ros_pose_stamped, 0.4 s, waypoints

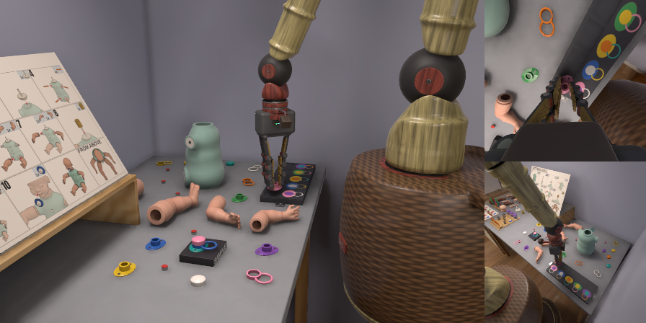R 340 -168 54, -1 0 -100, -97 -25 1, 18. Base. Camera 460 936 437, -3 -96 -29, -100 4 -1
pose: {position: {x: 0.3399, y: -0.1682, z: 0.0539}, orientation: {x: 0.790, y: -0.613, z: -0.004, w: 0.002}}
gripper: {position: 0.0184}
base: {forward: 0.0000, left: 0.0000, turn_left: 0.000}

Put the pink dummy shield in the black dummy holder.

pose: {position: {x: 0.3452, y: -0.1672, z: 0.0490}, orientation: {x: 0.790, y: -0.613, z: -0.005, w: 0.002}}
gripper: {position: 0.0138}
base: {forward: -0.0001, left: -0.0002, turn_left: 0.000}
